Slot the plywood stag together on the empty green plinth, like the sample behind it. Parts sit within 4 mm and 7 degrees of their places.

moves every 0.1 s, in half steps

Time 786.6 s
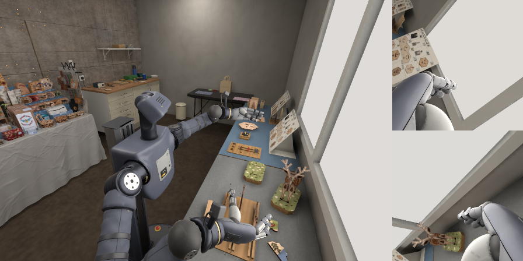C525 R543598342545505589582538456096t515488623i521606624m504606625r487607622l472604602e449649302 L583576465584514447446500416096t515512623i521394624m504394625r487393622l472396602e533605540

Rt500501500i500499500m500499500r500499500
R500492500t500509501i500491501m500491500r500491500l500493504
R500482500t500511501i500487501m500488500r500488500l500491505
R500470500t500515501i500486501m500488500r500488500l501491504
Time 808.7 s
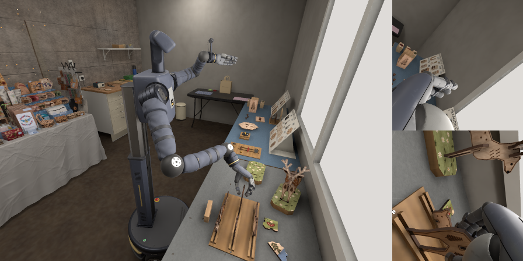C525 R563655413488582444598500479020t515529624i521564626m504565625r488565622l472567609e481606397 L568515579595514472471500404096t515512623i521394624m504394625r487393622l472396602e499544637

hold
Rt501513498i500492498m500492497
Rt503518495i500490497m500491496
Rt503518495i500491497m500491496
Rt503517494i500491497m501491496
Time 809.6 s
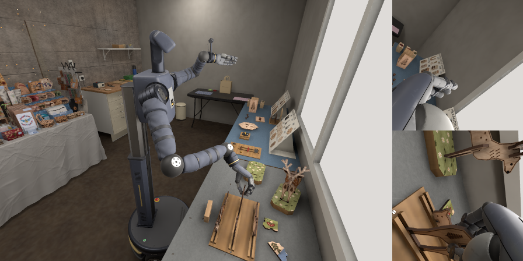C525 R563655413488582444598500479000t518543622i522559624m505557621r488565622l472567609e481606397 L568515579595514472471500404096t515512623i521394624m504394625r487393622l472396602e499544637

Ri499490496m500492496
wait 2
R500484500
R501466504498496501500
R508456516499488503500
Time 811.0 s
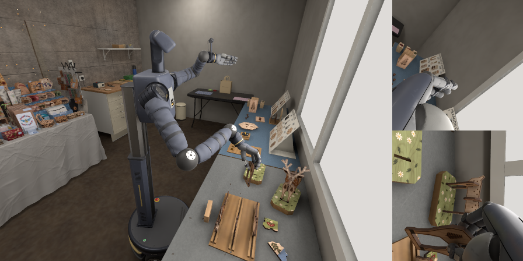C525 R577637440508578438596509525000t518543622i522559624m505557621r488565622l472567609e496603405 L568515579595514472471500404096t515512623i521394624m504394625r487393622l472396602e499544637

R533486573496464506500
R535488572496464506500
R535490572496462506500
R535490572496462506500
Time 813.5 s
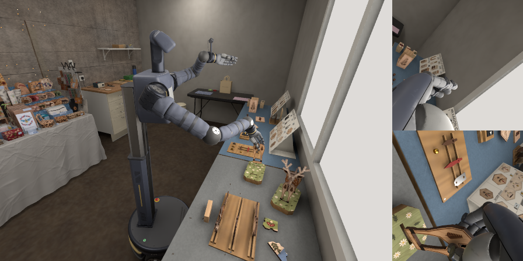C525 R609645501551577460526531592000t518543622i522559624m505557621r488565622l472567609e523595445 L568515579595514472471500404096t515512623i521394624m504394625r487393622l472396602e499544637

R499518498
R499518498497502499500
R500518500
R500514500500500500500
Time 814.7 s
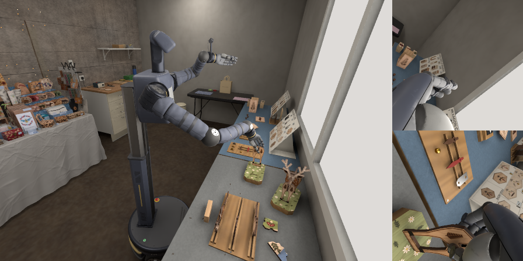C525 R609650501551579465527524593000t517542622i522559624m505557622r488565622l472567609e521597443 L568515579595514472471500404096t515512623i521394624m504394625r487393622l472396602e499544637

R500498494529500497500
R498498494524502495500
R495498493517500493500
R493498492513500495500
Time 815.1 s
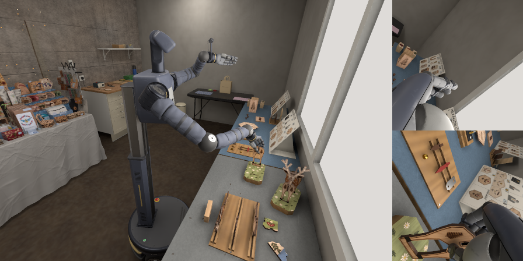C525 R608650500553582479527507596001t517543622i522559624m505558622r488565622l472567609e518601436 L568515579595514472471500404096t515512623i521394624m504394625r487393622l472396602e499544637

R494498490509502496500
R494498490509502496500
R494500490507502497500
R494500490506500498500
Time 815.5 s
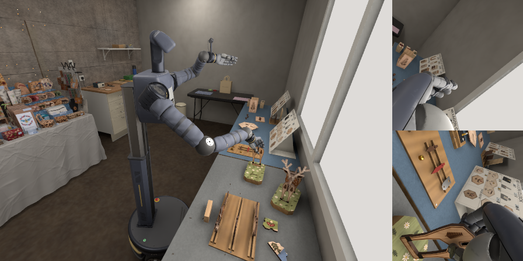C525 R607650498555582483528500596001t517543622i522559624m505558622r488565622l472567609e515603432 L568515579595514472471500404096t515512623i521394624m504394625r487393622l472396602e499544637

R494500490505500496500
R493500488
R492502490499502496500
R494504491494502496500
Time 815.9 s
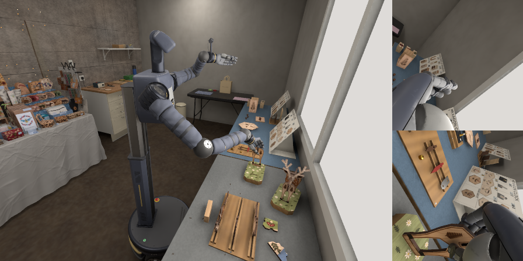C525 R606650496557580484529498596000t517543622i522559624m505557622r488565622l472567609e512604429 L568515579595514472471500404096t515512623i521394624m504394625r487393622l472396602e499544637

R498506494493500498500
R500510496494498502500
R505514496
R507516495
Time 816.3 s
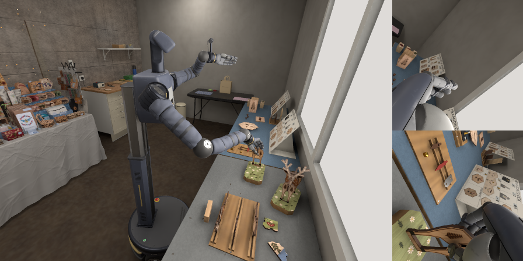C525 R606651495558580482528501596000t517543622i522559624m505557621r488565622l472567609e513604429 L568515579595514472471500404096t515512623i521394624m504394625r487393622l472396602e499544637

R507514495501500502500
R507514495502500506500
R509512494503500507500
R509510494503500507500
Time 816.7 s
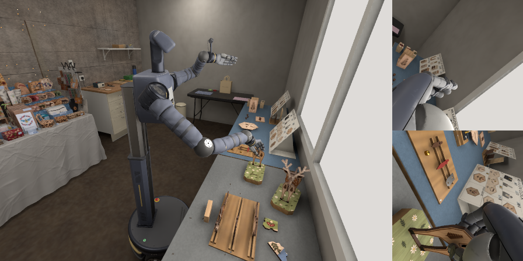C525 R607653494555582483528500596000t517543622i522559624m505557621r488565622l472567609e514603430 L568515579595514472471500404096t515512623i521394624m504394625r487393622l472396602e499544637

R509512496503498507500
R509514496503498507500
R507514495503498507500
hold
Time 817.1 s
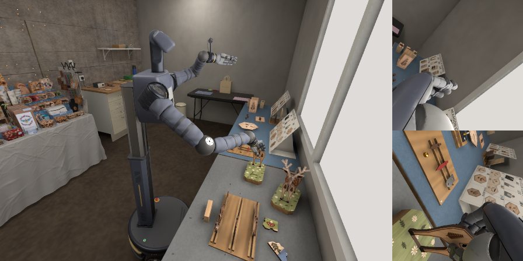C525 R608653494552584487527499596000t517543622i522559624m505557621r488565622l472567609e515602432 L567515579595514472471500404096t515512623i521394624m504394625r487393622l472396602e499544637

R504514494499500503500
hold
hold
Rt501511496i499494498m500495498
R504512494t500502500i500499500m500499500
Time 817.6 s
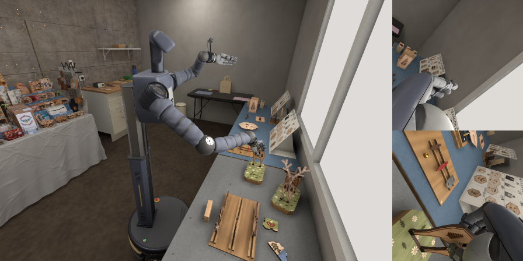C525 R608653494551585487527499596000t517543622i522559624m505557621r488565622l472567609e515602432 L567515579595514472471500404096t515512623i521394624m504394625r487393622l472396602e499544637

R504498494t500499500i500501500m500501500r500501500l500501500
R503480497t500498500i500502500m500503500r500503500l500503500
R504460499i500502500r500501500l500501500
R500450500r500499500l500499500
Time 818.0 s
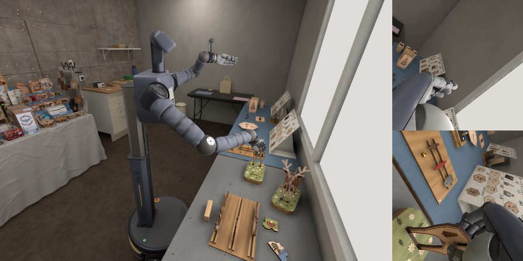C525 R609650493551585486527500596006t517540622i522561624m505559622r488567622l472569609e516600430 L568515579595514472471500404096t515512623i521394624m504394625r487393622l472396602e499544637

R497444499500506500500m500499500
R495440493500510500500t500496500i500499500
R492444480500514500500t499494501m500500501
R484454463498516501500t499493501i499501500m500503502
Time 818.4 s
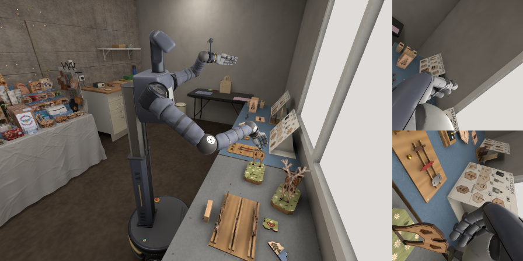C525 R608638491550585483533500594008t517537622i522561624m505559622r488566622l472567609e516597426 L568515579595514472471500404096t515512623i521394624m504394625r487393622l472396602e499544637

R473466442498520501500t499494502i499503501m500504503
R465476426499522498500t499495501m499504502
R458484414499526498500t499496501
R453490407498530501500m500502501
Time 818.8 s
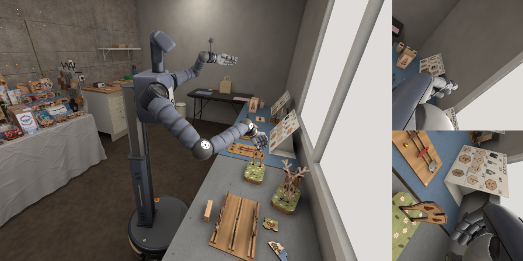C525 R600632476547584474548500588018t516530624i521564625m504563624r488565622l472567609e509598414 L568515579595514472471500404096t515512623i521394624m504394625r487393622l472396602e499544637

R453494402498534501500m500501501e449498436
R453498402498534501500i500501500
R452498405498534501500
R452498405498536501500
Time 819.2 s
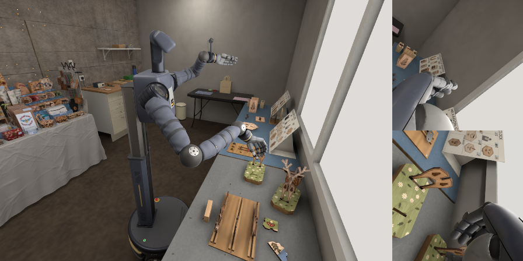C525 R590631455539584463568501573020t515529624i521564625m504565625r488565622l472567609e497598401 L568515579595514472471500404096t515512623i521394624m504394625r487393622l472396602e499544637

R452498405497536499500
R451498403497536499500
R451498403498536501500
R452498405498536501500
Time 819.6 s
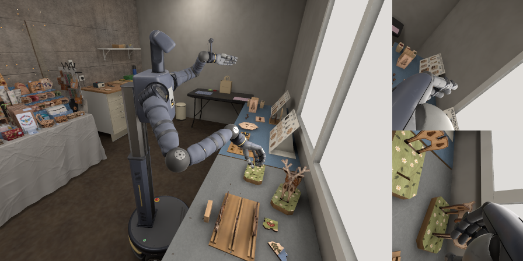C525 R579630434528584453585501552020t515529624i521565625m504564625r488565622l472567609e485595391 L568515579595514472471500404096t515512623i521394624m504394625r487393622l472396602e499544637

R452498405498536501500
R451500403497536499500
R451500403497536499500
R451500403498536501500
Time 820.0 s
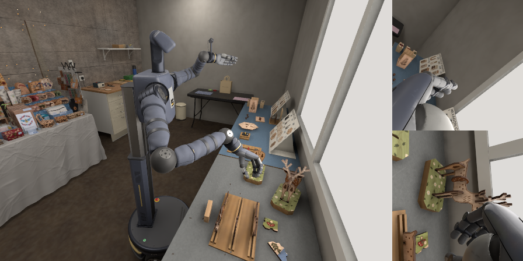C525 R568630413515583446596501528020t515529624i521565625m504564625r488565622l472567609e474589383 L568515579595514472471500404096t515512623i521394624m504394625r487393622l472396602e499544637

R451500403498534501500e455454468
R452502405498534501500e458448469
R451506403498532501500
R453510402498532501500
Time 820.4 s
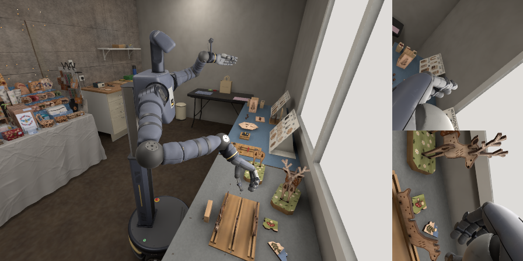C525 R557631392501582443600501503020t515529624i521565625m504564625r488565622l472567609e464579377 L568515579595514472471500404096t515512623i521394624m504394625r487393622l472396602e499544637

R455516408499530498500
R458522415499526498500
R467528431498520501500
R477534451498516501500
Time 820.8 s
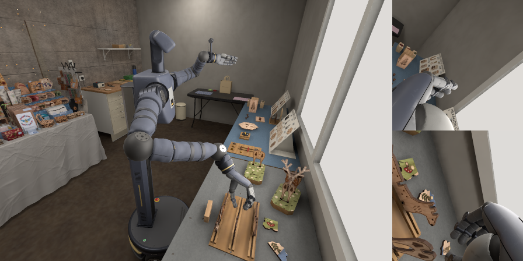C525 R548635374491582444599500484020t515529624i521565625m504564625r488565622l472567609e458570374 L568515579595514472471500404096t515512623i521394624m504394625r487393622l472396602e499544637

R488534475500510500500
R494530491500506500500
R499518498
hold
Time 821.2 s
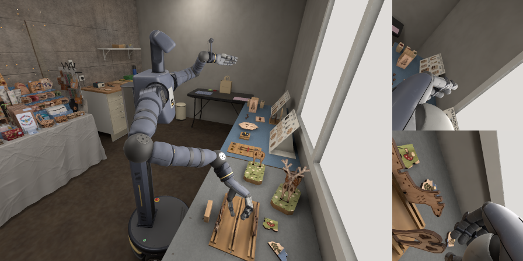C525 R546641370488582444598500478020t515529624i521565625m504564625r488565622l472567609e458573374 L568515579595514472471500404096t515512623i521394624m504394625r487393622l472396602e499544637

hold
hold
R499514503
R501528502
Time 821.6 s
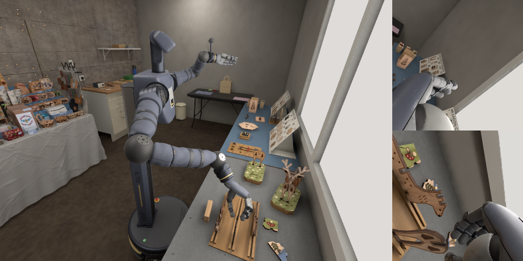C525 R546643371488582444598500478020t515529624i521565625m504564625r488565622l472567609e458573374 L568515579595514472471500404096t515512623i521394624m504394625r487393622l472396602e499544637

R500540500
R499542498
R500542500
R500534500
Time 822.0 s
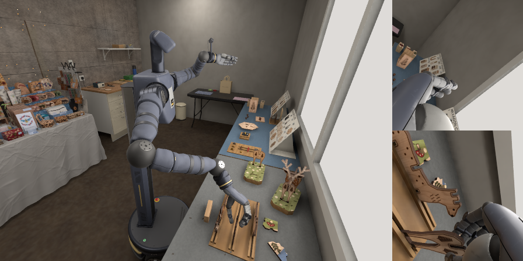C525 R546652370487582444598500478020t515529624i521565625m504564625r488565622l472567609e458579376 L568515579595514472471500404096t515512623i521394624m504394625r487393622l472396602e499544637

R498526501
R500518500
R500510500
R500504500
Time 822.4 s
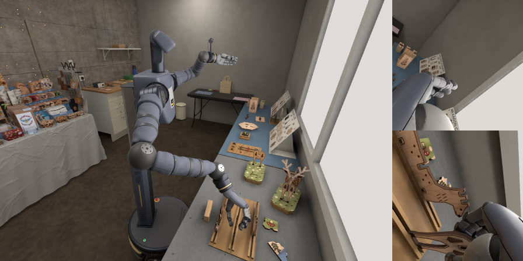C525 R546655370488582444598500478020t515529624i521565625m504564625r488565622l472567609e459582377 L568515579595514472471500404096t515512623i521394624m504394625r487393622l472396602e499544637

hold
hold
Rt500507500i500496500m500495500
Rt502517496i500491497m500491496
Rt502518495i500491497m500491496
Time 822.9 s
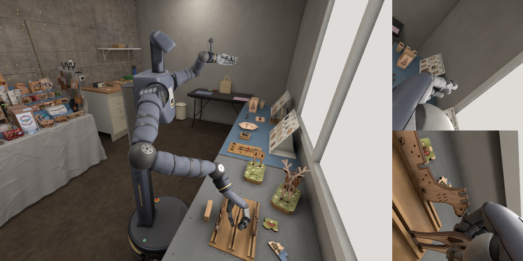C525 R546655370488582444598500478004t516539623i521559624m504558623r488565622l472567609e459582377 L568515579595514472471500404096t515512623i521394624m504394625r487393622l472396602e499544637

Rt503518494i500491497m501491496
Rt503517493i500491496m501491495
Rt502519491
hold
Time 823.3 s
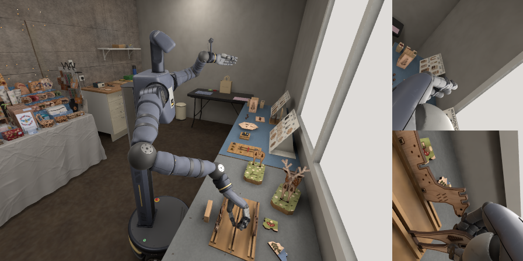C525 R546655370488582444598500478000t517542622i522558623m505556622r488565622l472567609e459582377 L568515579595514472471500404096t515512623i521394624m504394625r487393622l472396602e499544637

hold
hold
R501484502498498501500
R501466504498496501500
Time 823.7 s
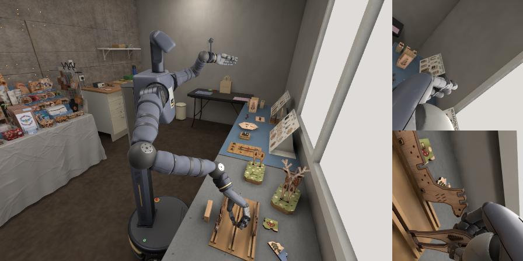C525 R546653370488581443598500479000t518542622i522559623m505557622r488565622l472567609e459581377 L568515579595514472471500404096t515512623i521394624m504394625r487393622l472396602e499544637

R506458515499492503500
R512458532499486503500
R523458553497480503500
R532462571498474505500
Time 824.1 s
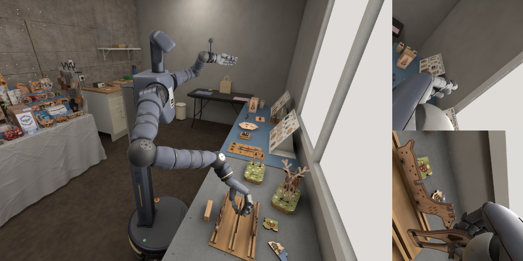C525 R550644379493580441600502491000t518542622i522559623m505556622r488565622l472567609e459578376 L568515579595514472471500404096t515512623i521394624m504394625r487393622l472396602e499544637

R538470586498468505500
R540476592496466506500
R541480594494464507500
R540482592496464506500
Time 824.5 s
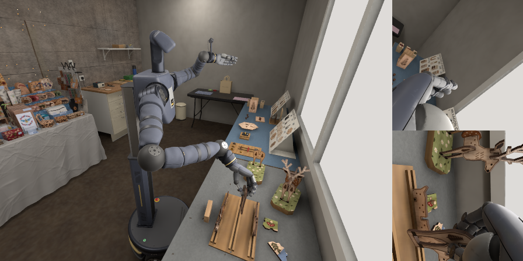C525 R559639398505578438598507517000t518543622i522559623m505556622r488565622l472567609e466585379 L568515579595514472471500404096t515512623i521394624m504394625r487393622l472396602e499544637

R539484590496464506500e545526521
R539486588496464506500
R538488586496464506500 L500500500
R538490586497462508500
